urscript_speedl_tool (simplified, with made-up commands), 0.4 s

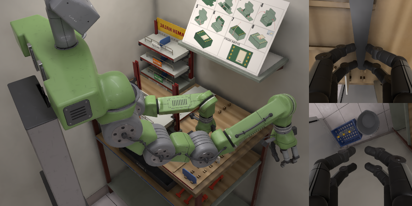R 423 1007 836, 18 98 -10, -32 15 93, 15, tips 18 -16 146, 18 16 146, -18 16 147, -18 -16 146. L 163 1168 1090, 1 100 0, 72 -1 69, 14, tips 18 15 145, 18 -15 146, -18 -11 144, -18 12 145. Base. Camera 2062, -4 64 77, 100 6 0

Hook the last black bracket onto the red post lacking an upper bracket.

right: speedl(in_tool([0.056, 0.076, -0.051, -0.17, -0.02, -0.49]), a=5)
right: rq_move(238)
right: set_thumb([0.000, 0.000, 0.002])
right: set_index([0.000, 0.005, 0.003])
right: set_middle([0.000, 0.004, 0.003])
right: set_ring([0.000, -0.006, 0.003])
left: speedl(in_tool([-0.079, -0.061, -0.148, -0.63, -0.28, 0.38]), a=5)
left: rq_move(254)
left: set_thumb([0.000, 0.000, 0.000])
left: set_index([0.000, 0.000, 0.000])
left: set_middle([0.000, 0.000, 0.000])
left: set_ring([0.000, 0.000, 0.000])
set_base([0.000, 0.000, 0.000])
